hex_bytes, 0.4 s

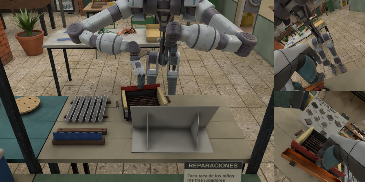R 9 767 1331, 0 100 -4, 17 -4 -98, 0, tips 21 47 153, 28 67 155, 6 67 154. L 205 605 1373, 2 100 0, 12 -1 -99, 35, tips 21 -30 153, 30 -86 155, 5 -86 155. Base. Camera 892, -1 52 86, 100 2 0

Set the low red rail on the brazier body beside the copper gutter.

8007FF805800800800F817E06BC86C7F68F385E801895845800800800800800800B46800800800800800800800800800800800800
